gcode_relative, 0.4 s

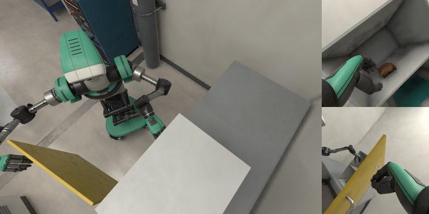R 478 -408 1200, 32 73 -61, 24 56 79, 0, tips 15 43 123, 21 53 126, 4 51 124, -13 51 122, -28 53 109. L 650 230 1185, 58 7 -81, -81 -9 -58, 44, tips 15 -17 124, 21 -77 125, 4 -76 125, -12 -77 122, -28 -79 109. Base. Camera 819 210 1993, -39 12 -91, 39 92 -5

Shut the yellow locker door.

T1 G91 G1 X0.2 Y1.1 Z-0.1 A0.0 B0.0 C0.0 S0.2
T2 G91 G1 X0.0 Y0.0 Z0.0 A0.0 B0.0 C0.0 S44.9
